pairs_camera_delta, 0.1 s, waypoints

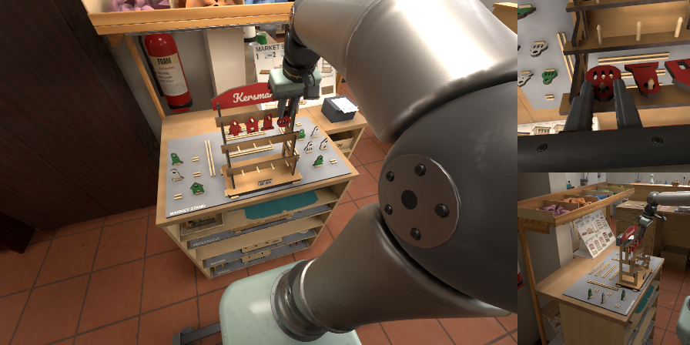R 74 -166 527, -7 43 90, -96 21 -18, 19. Base. Camera 550, 0 -64 -76

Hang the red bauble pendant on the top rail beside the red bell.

position x=+0 y=-2 z=+2 rotation rx=+0.2 ry=-0.2 rz=-0.2 grip=-19 | base forward=+0 left=+0 turn_left=+0.0
